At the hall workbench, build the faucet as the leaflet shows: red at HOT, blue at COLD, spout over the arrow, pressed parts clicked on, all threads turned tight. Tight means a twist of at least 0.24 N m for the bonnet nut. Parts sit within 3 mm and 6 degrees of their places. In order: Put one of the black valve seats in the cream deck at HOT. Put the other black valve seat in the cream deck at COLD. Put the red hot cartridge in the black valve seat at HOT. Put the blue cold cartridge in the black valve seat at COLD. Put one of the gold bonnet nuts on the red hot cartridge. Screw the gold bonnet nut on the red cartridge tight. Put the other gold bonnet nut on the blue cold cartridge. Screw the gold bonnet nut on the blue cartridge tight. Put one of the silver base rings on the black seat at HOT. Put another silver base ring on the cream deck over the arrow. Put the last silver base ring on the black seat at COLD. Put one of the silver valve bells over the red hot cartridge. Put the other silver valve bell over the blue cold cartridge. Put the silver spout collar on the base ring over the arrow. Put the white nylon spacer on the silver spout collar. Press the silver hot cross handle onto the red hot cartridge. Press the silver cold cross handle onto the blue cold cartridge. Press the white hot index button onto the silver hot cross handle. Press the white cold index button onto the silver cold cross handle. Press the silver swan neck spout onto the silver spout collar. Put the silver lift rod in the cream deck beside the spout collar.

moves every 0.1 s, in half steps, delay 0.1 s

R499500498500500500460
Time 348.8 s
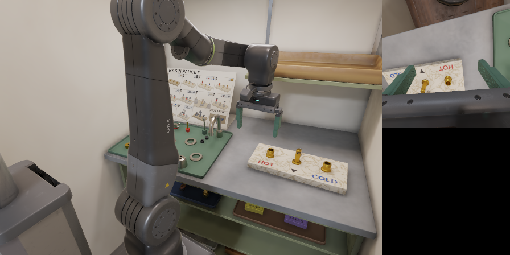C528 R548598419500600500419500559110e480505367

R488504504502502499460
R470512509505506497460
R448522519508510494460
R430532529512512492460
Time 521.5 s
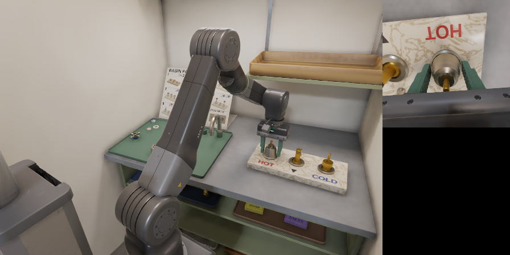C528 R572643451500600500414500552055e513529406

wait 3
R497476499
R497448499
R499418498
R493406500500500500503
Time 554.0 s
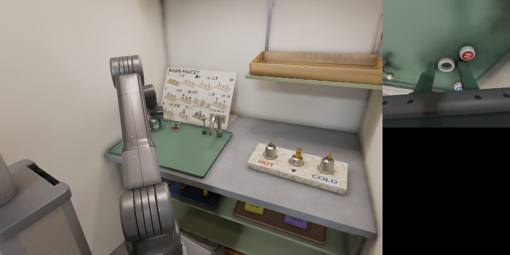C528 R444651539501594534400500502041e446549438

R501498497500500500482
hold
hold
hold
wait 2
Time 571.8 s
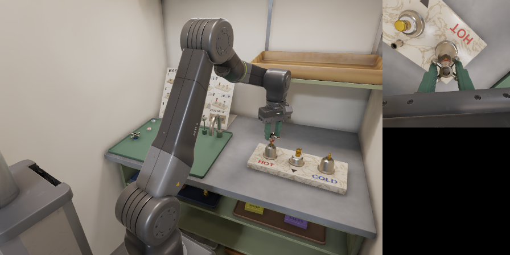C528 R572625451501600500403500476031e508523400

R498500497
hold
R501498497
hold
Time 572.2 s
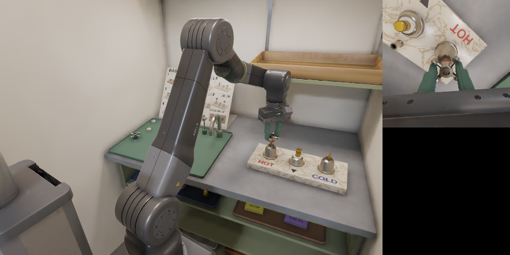C528 R572625451501600500403501476031e508523400

R500500500
R498500501
R497500502
R497502499
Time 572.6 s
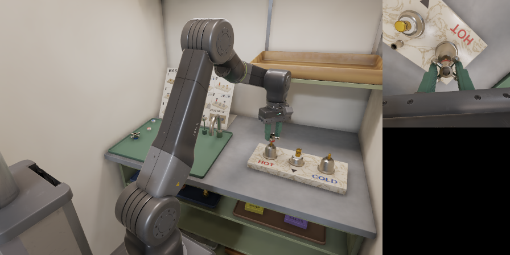C528 R572626451501600499403500476031e508523401

R497506499
hold
hold
hold
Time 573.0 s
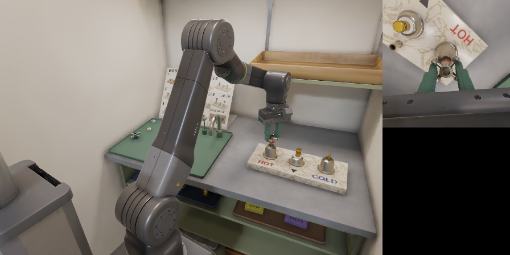C528 R572627451500600499403500476031e508523401

R499508498
R499520498
R499526498
R499524498
R499530498
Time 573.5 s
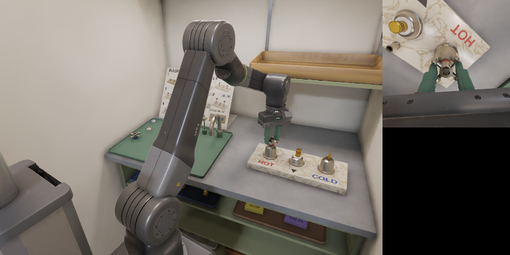C528 R572630451501600500403501476031e509524402

R499540498
R497540499
R497538499
R497528499
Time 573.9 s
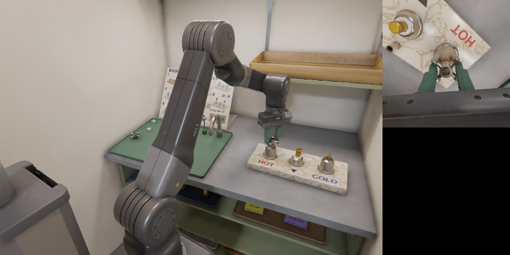C528 R572630451501600500403501476031e509525402

R497516499
R497504499
R497494499
R497492499
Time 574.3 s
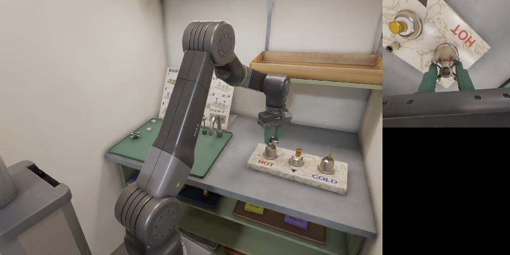C528 R572630451501600500403501476031e509524402

hold
hold
R497494499
R497498499500500500511
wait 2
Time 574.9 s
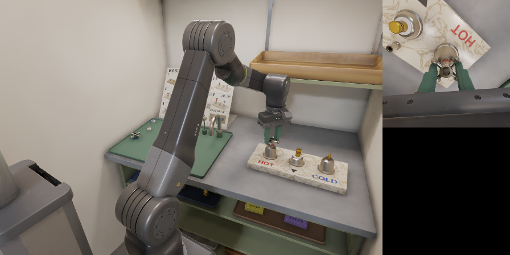C528 R572630451501600500403501476031e509524402

hold
hold
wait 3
R501500497
hold
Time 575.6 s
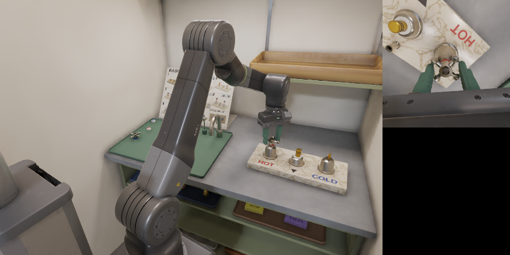C528 R572630451501600500403501476042e509524402

hold
hold
R497476499
R489452502
R463436513503500501500
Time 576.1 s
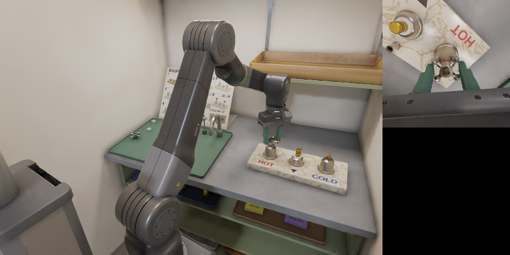C528 R572627451501600500403501476042e507523400

R435434523506500501505
R416438529507502503500
R407450535508502504500
R400470538509502503500
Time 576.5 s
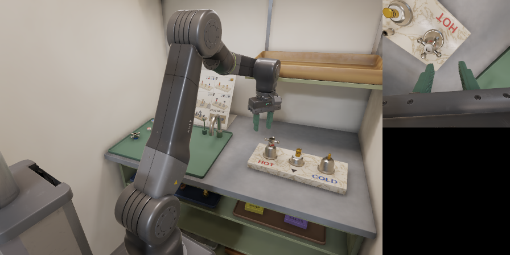C528 R558613457500600504403501477042e496516395

R396484540508502502500
R395490538508502502500
R395496538509502503500
R396498540509502503500
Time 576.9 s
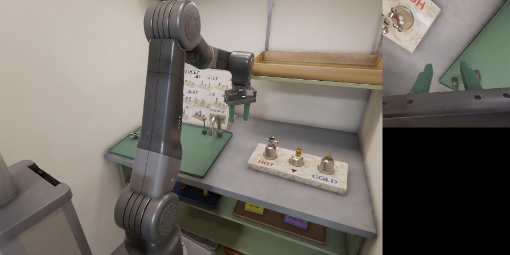C528 R535610466499599510402501478047e485512392

R396498540509502503500
R397500537509502503500
R397498537509502503500
R395498538509500503500
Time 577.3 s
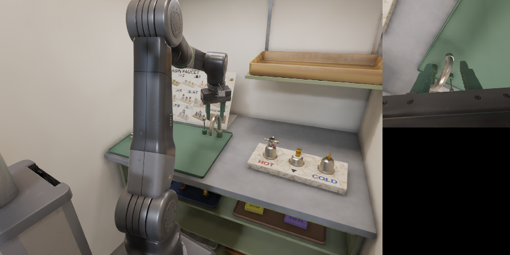C528 R513610475497599517402501480047e477510391

R396498540509500503500
R398498539509502503500
R397498537509502503500
R397498537509502503500
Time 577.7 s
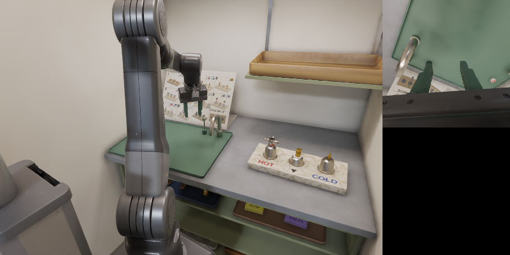C528 R490610484496597524402501481047e469510391

R395498538509502503500
R398500539509502503500
R398500539509502503500
R398506539509502503500
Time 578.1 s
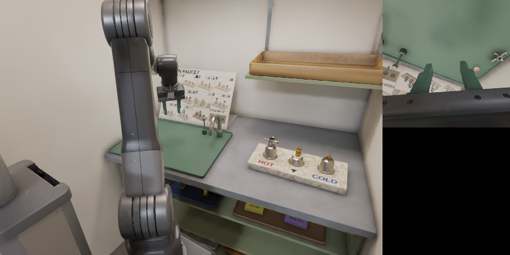C528 R468610493495595530401500483047e462511394

R400514538510500500500
R403526535510500500500
R405536534509502503500
R412548534509502503500
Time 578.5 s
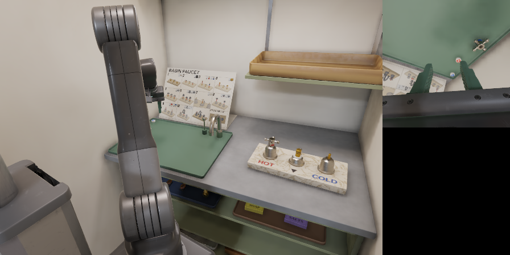C528 R446615502495593536401501484047e453515401

R418558532508500502500
R424568528507500503500
R434574524507502503500
R451564517
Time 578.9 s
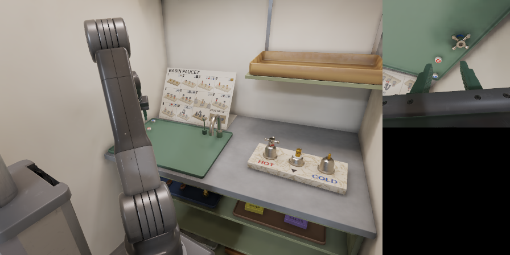C528 R428628509494591541401500485047e443524411

R466546511504500502500
R483522504
hold
hold
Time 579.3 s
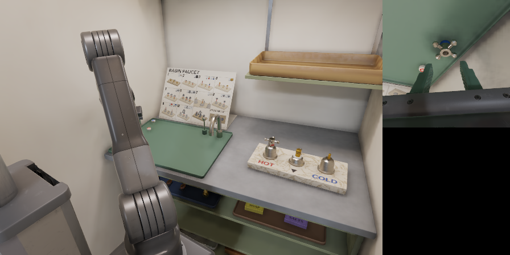C528 R421637512494590543401500486047e439527415

hold
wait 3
R503498498
hold
hold
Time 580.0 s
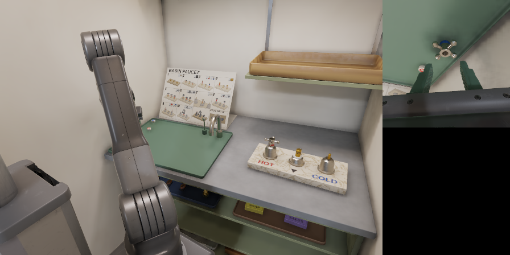C528 R422637512493590543401500486047e440527415

hold
R500512500
R500526500
R502536499
R501536497
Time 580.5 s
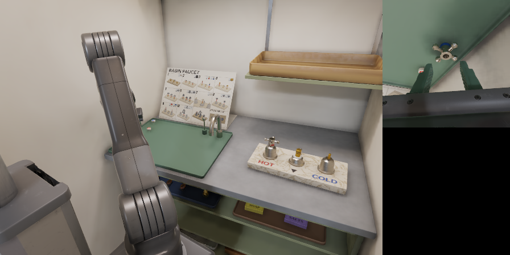C528 R422641512493590543401500486047e439529417

R501534497
R501526497
R502514499
hold
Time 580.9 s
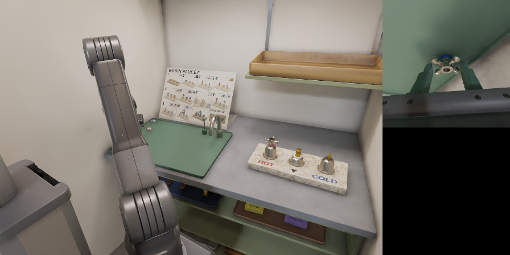C528 R422648512493590543401500485047e437532420

hold
R501496497500500500473
hold
hold
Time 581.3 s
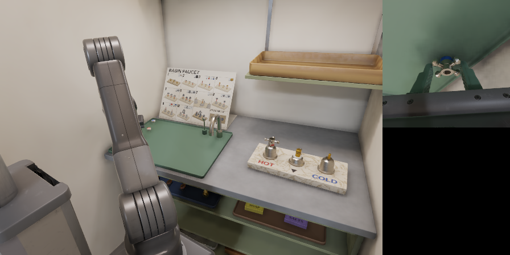C528 R422648512493590543401500486047e438532420

hold
hold
hold
hold
hold
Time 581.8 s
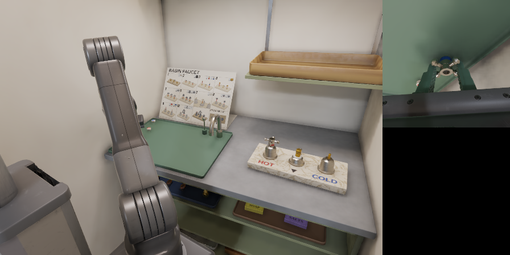C528 R422648512494590543401500486035e437532420

R503478498
R510456490
R534448469
R561456448
R578468437500498500500
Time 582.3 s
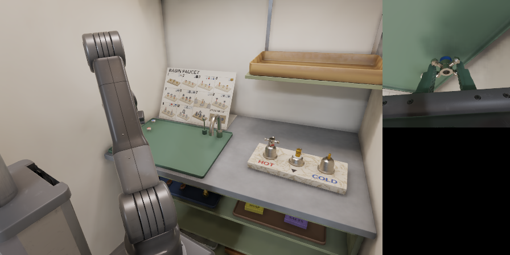C528 R427640508493590543401500485035e443524412

R583478433
R583484430
R583486430499498498500
R586486431
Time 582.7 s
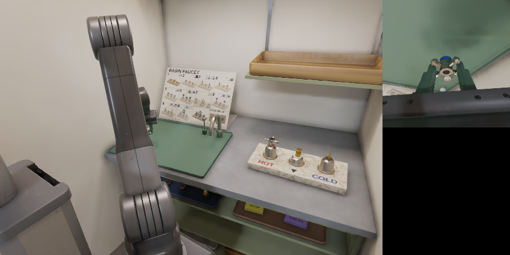C528 R444635493493590543401500484035e453516402

R587486433
R588486434
R588486437499498498500
R590486440
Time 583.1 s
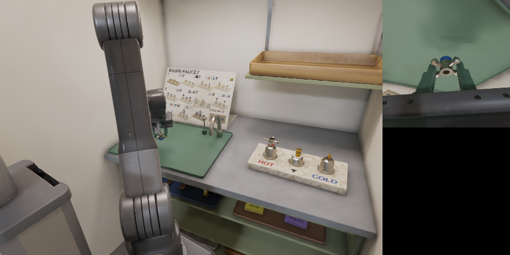C528 R463633478493590543401500483035e462510391

R593486441
R595486444
R596488449498498501500
R597490450
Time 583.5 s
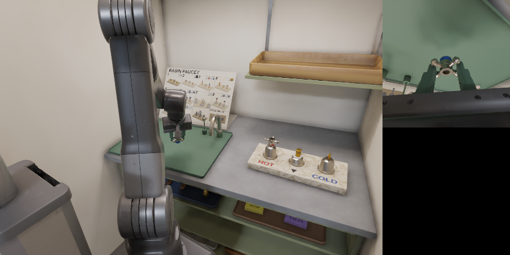C528 R483630466492590543402500482035e470507382

R598488452
R599488454499500498500
R600490455
R601490457499498498500
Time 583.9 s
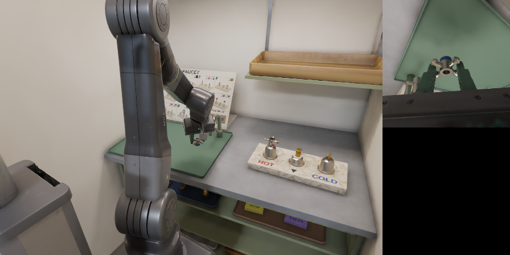C528 R504628455491590542402499481035e476506377

R600490458
R600490458
R601490460499500498500
R601490460499498498500
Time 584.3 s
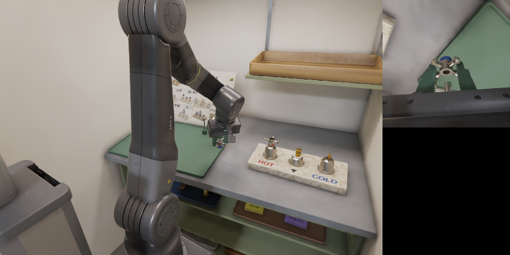C528 R526626446491590542402500480035e484507376

R602490461
R603492466
R602492468499500498500
R603492470499498498500
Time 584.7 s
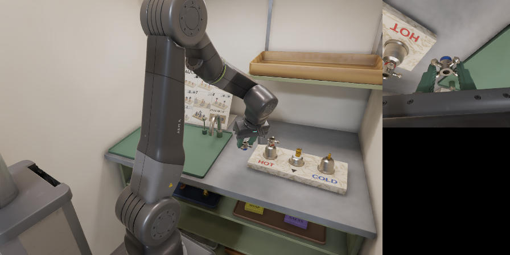C528 R549624438491591541402500479035e495509377

R604492472
R605492476
R605492479499500498500
R604494482499498498500
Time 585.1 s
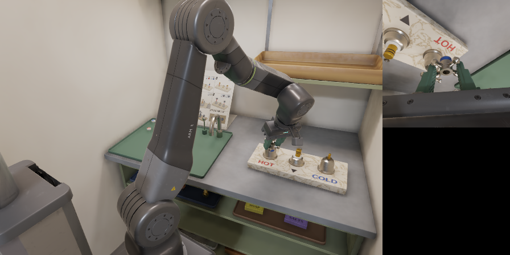C528 R572622432491591541402500478035e509515379

R605494483
R605494483
R604492485500500500500
R604492485
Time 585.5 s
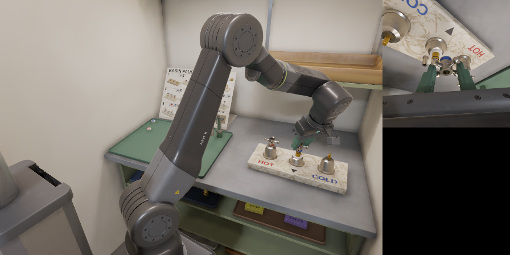C528 R595621428490591540403500477035e524524381

R598494484499498498500
R574502488
R547508494
R522506497
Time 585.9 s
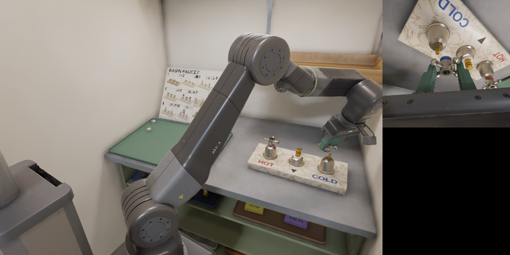C528 R614621425490591539403500476035e536533382

hold
hold
hold
hold
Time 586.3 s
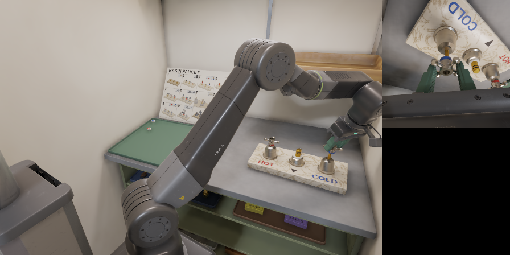C528 R616622425490591539403500476035e537534382

hold
R496498501
R494498502
R494498502
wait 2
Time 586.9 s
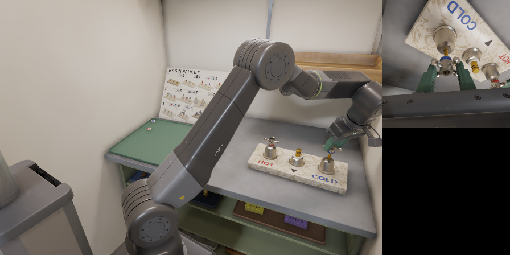C528 R616622425490591539403500476035e537534382

R497502499
R496508501
R496508501
hold
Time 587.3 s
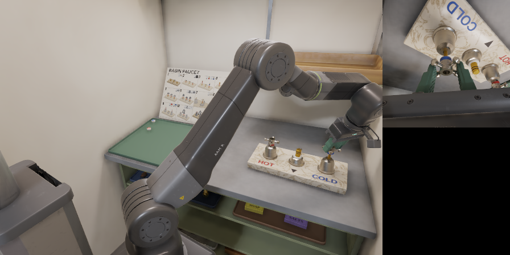C528 R616624426490591539403500476035e537534382

R497498499500500500500
R496498498
R498500497
hold
R500498500
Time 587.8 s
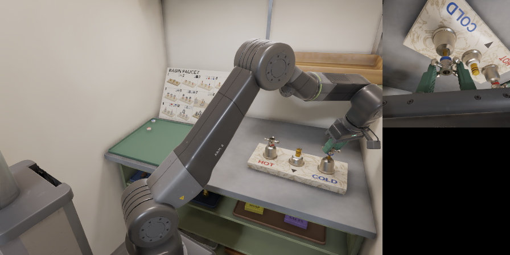C528 R616624425490591539403500476035e537534382

hold
R497498502
R495500503
R496502501
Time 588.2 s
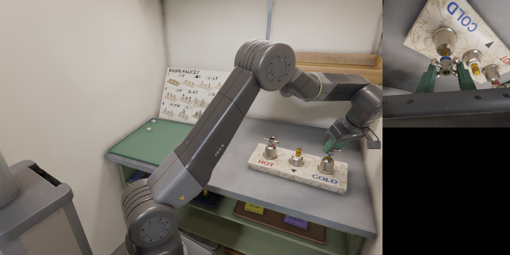C528 R616624426490592539403500476035e537534383

R496504498
hold
hold
hold
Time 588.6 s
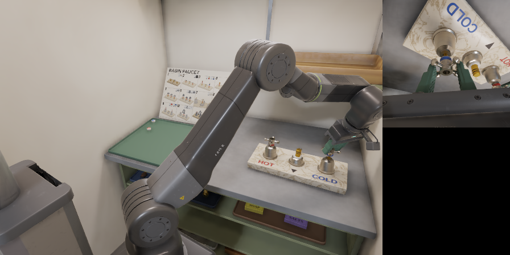C528 R616625425490591539403500476035e537534382

R497508499
R497518499
R497524499
R497526499
R497530499
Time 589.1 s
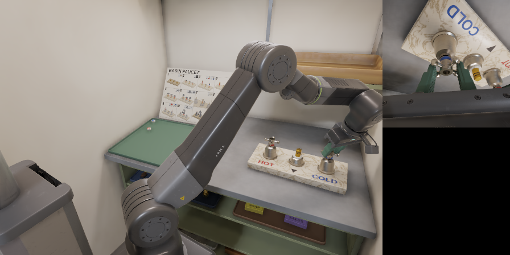C528 R616628425490591540403500476035e539535383

R497538499
R497540499
R497538499
R497528499
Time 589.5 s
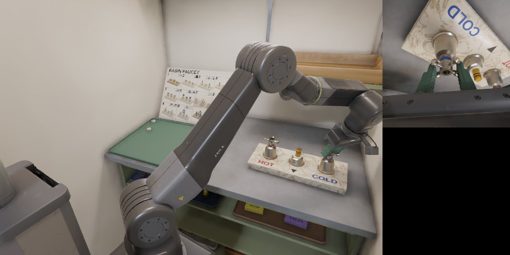C528 R616629425491591540403501476035e539536383

R497516499
R497504499
R497494499
R497492499
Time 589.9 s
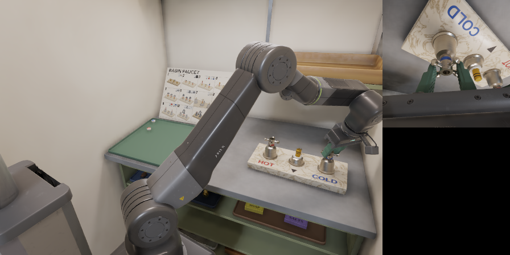C528 R616629425490591539403500476035e538536383

hold
R496490498
hold
hold
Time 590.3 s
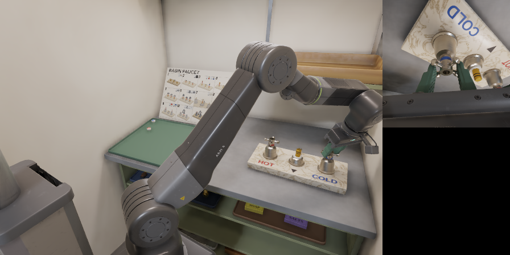C528 R616629425490592539403500476035e538535383

R497494499
R497496499500500500510
R497498499500500500507
hold
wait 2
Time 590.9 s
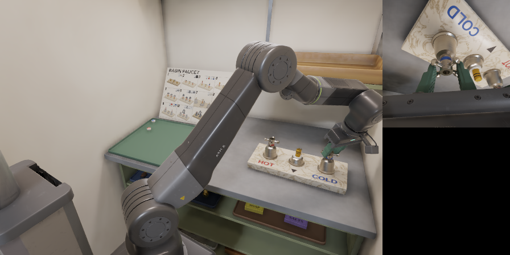C528 R616629425490592539403500476035e538535383

hold
hold
hold
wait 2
R493478500
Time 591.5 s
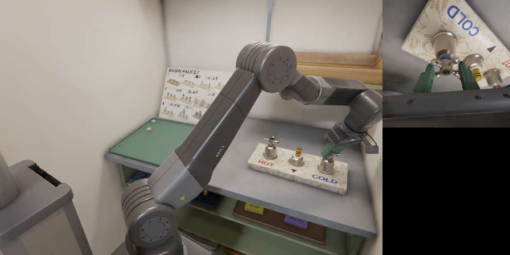C528 R616629425490592539403500476042e538536383

R485456506
R457452522
R430462539
R414468547
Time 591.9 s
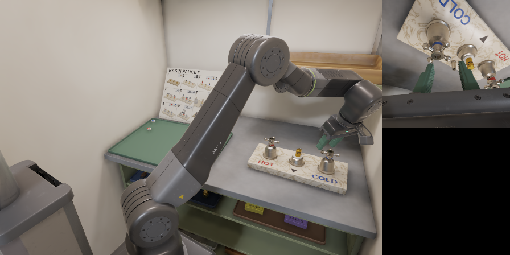C528 R607620430490592539403500476042e530529383

R409476551500498500500
R407480552
R407480552
R407480552
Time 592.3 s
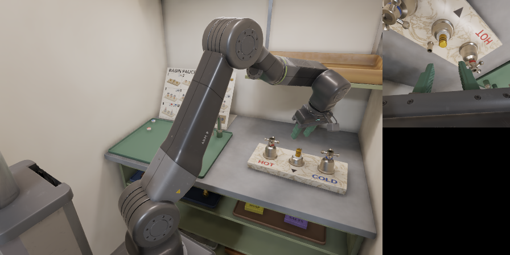C528 R588615442490592539403500475042e516520385

R407482552497498499500
R405484553
R405486553500500500490
R406488550500500500500
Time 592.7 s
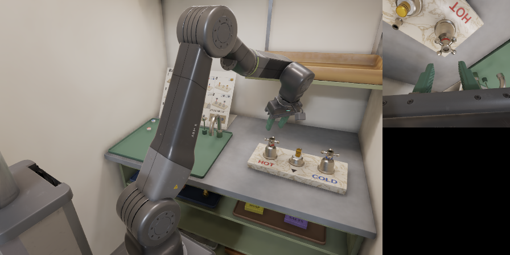C528 R568612454490592538403500475042e504515387

R406488550
R407490552500498500500
R407492552
R407496552498498501500
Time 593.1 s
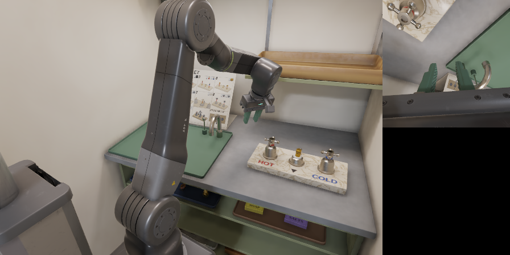C528 R548611466490592537403500474032e493512388

R407496552
R407498552
R408498549500498500500
R406498550
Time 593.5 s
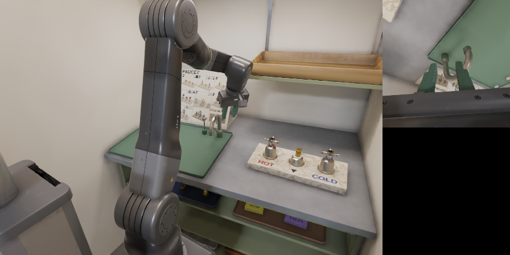C528 R527610477490593536404500473032e485511390

R407498552
R407500552500500500500
R409502551
R409506551500498500500
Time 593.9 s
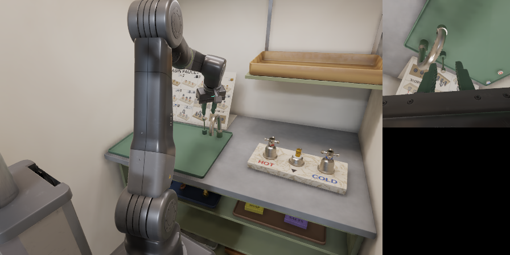C528 R507611489490593535404500473032e478512394

R409510551
R409514551500498500500
R410518550
R412522549
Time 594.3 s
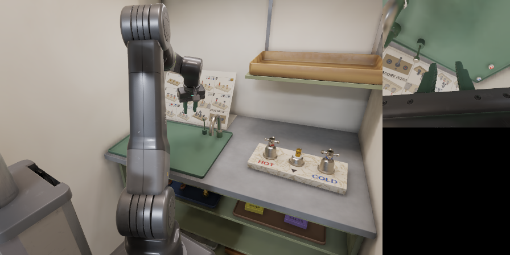C528 R487614501490593535404500472032e471515402

R412526549500500500500
R412530549
R414534547500498500500
R415538546
